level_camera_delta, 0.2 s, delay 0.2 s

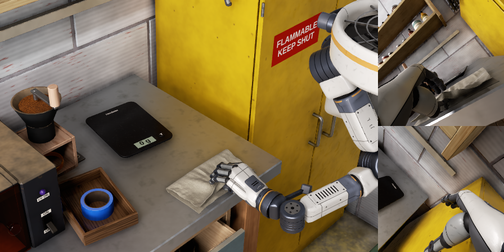R 61 724 1568, 0 100 0, -83 0 56, 96, tips 15 -12 123, 21 106 124, 4 106 125, -13 107 122, -28 104 102. L 98 1053 1195, -57 61 55, 44 79 -42, 18, tips 15 -30 124, 21 -63 125, 4 -64 125, -13 -64 121, -28 -66 109. Camera 1081, 0 59 80, 100 -1 0

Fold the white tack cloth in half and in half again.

R500500500 L517474484500500500501t500500500i500500500m500499500r500499500l500501500
